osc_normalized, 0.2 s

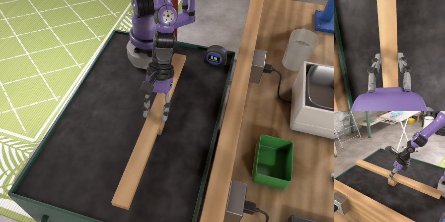R 288 -119 63, 30 -30 -91, -71 -71 0, 39. Camera 740 -323 720, -54 29 -79, 47 88 -1

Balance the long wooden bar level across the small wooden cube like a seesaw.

[0.000, -0.001, -0.012, 0.000, 0.000, 0.000, -0.60]
